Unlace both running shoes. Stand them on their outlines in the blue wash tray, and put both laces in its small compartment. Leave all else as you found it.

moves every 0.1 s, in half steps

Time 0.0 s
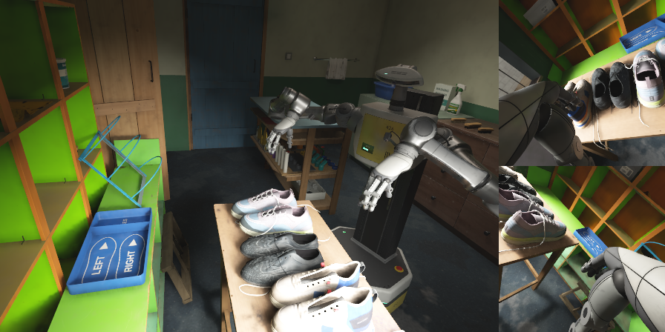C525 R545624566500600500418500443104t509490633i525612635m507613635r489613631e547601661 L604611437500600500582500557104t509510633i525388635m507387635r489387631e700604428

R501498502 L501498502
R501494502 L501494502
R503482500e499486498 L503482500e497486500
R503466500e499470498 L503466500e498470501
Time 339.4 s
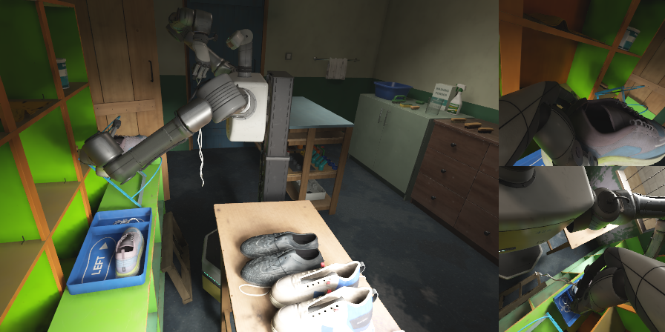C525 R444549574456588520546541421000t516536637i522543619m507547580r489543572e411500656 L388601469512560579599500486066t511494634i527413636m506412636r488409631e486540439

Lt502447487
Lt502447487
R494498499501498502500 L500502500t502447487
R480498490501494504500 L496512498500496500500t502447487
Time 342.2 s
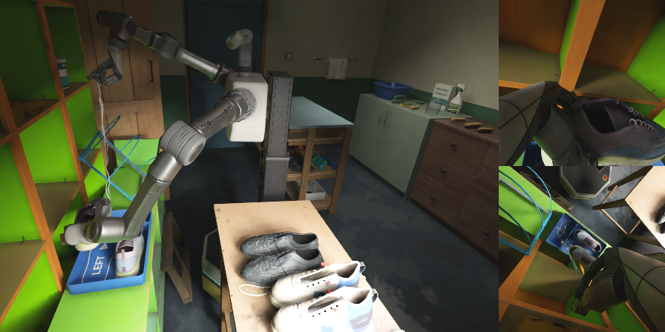C525 R358548524419548467554583488000t516536637i522543619m507547580r489543572e402520620 L365664451477560576595498530066t511494634i527413636m506412636r488409631e459573441

L501496502t502447487
Lt502447487
R501498504 L500494503t502447487
Lt502447487
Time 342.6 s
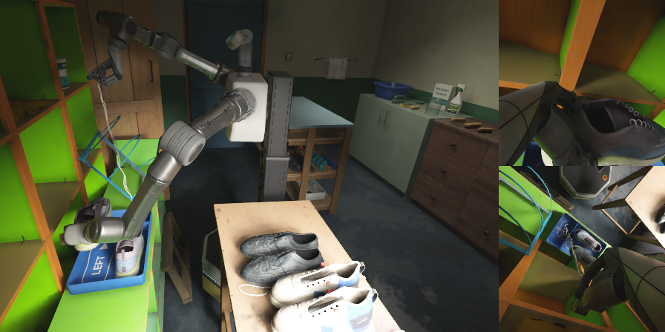C525 R357548524419548467554583487000t516536637i522543619m507547580r489543572e402520620 L364664450477560576595498530066t511494634i528413636m506412636r488409631e458573441

Lt502447487
Lt501447487
L504496502t501447487
Lt501447487
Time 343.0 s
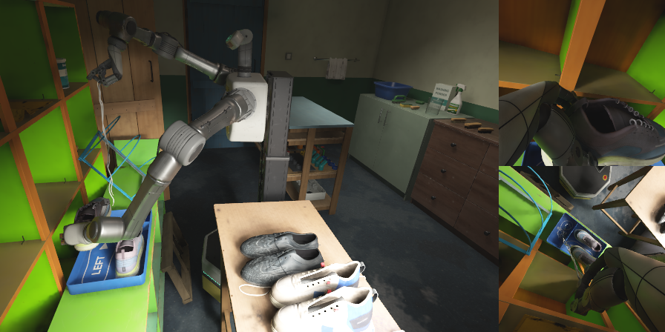C525 R357548524419548467554583487000t516536637i522543619m507547580r489543572e402520620 L364664450477560576595498530066t511494634i528413636m506412636r488409631e458573441

Lt501447487
Lt501447487
Lt501447487
Lt501447487
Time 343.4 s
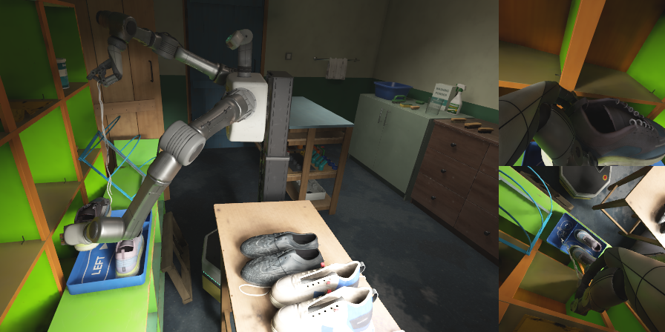C525 R357548524419548467554583487000t516536637i522543619m507547580r489543572e402520620 L364664450477560576595498530066t511494634i528413636m506412636r488409631e458573441

Lt501447487
Lt501447487
Lt501447487r500506499
Lt501447487
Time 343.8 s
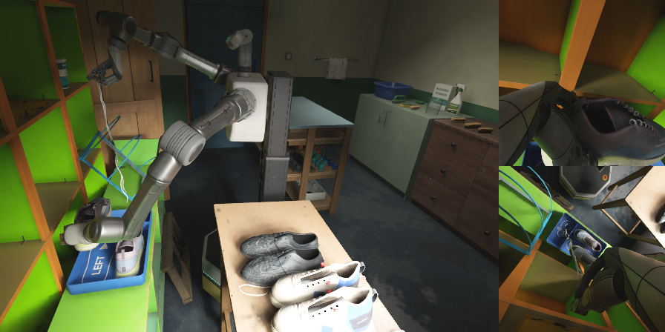C525 R357548524419548467554583487000t516536637i522543619m507547580r489543572e402520620 L364664450477560576595498530066t511494634i528413636m506412636r488409631e458573441

Lt501447487
Lt501447487
Lt501447487
Lt501447487
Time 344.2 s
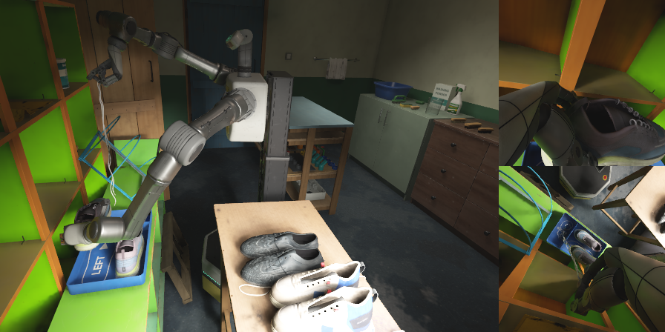C525 R357548524419548467554583487000t516536637i522543619m507547580r489543572e402520620 L364664450477560576595498530066t511494634i528413636m506412636r488409631e458573441

Lt501447487
Lt501447487
Lt501447487
Lt501447487
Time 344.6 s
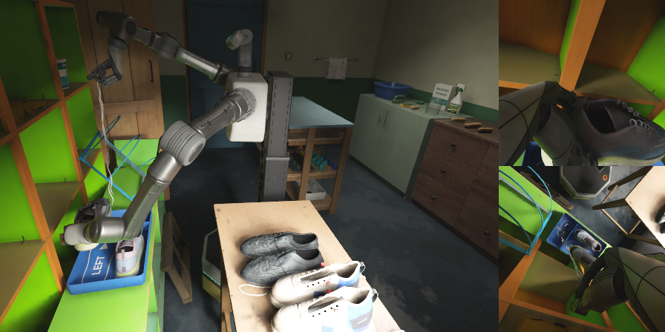C525 R357548524419548467554583487000t516536637i522543619m507547580r489543572e402520620 L364664450477560576595498530066t511494634i528413636m506412636r488409631e458573441

Lt501447487
Lt501447487
Lt501447487
Lt501447487
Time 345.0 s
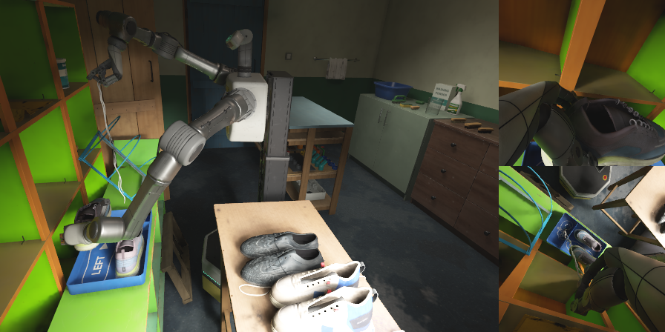C525 R357548524419548467554583487000t516536637i522543619m507547580r489543572e402520620 L364664450477560576595498530066t511494634i528413636m506412636r488409631e458573441

Lt501447487
Lt501447487
Lt501447487
Lt501447487
